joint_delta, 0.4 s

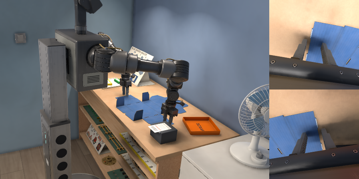R joints 85 30 -121 88 -52 -1 -32, 529 -249 822, 0 9 -100, 0 -100 -9, 40. L joints 83 34 -116 88 -56 -2 -37, 527 275 822, -1 -9 -100, 0 -100 9, 40. Torso joints 796. Base. Camera -500 -1391 1629, 52 77 -36, 84 -54 6

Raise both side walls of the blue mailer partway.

R489490501489506496499500 L489490500489506495500500 B500500500
